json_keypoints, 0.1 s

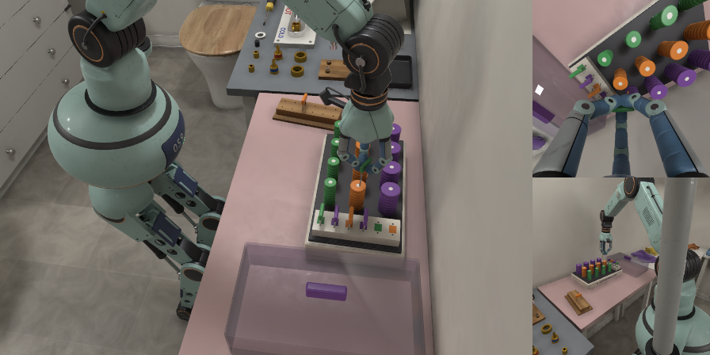R 529 -186 177, 3 0 -100, 89 45 2, 3, tips 0 -7 146, 6 2 146, -13 8 146. Base. Camera 499 -810 814, -17 65 -74, 98 18 -7
{"arm": {"points": [525.7, -186.4, 297.1, 518.4, -191.7, 176.9, 539.3, -181.1, 177.5], "thumb": [0.0, -7.3, 145.9], "index": [6.0, 2.3, 145.7], "middle": [-13.2, 7.8, 146.5]}, "base": [0.0, 0.0, 0.000]}

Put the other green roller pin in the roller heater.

{"arm": {"points": [543.5, -222.0, 294.2, 540.7, -229.4, 174.0, 555.4, -215.8, 174.5], "thumb": [0.0, 2.6, 140.2], "index": [-7.3, -4.6, 137.5], "middle": [1.3, -1.1, 138.2]}}
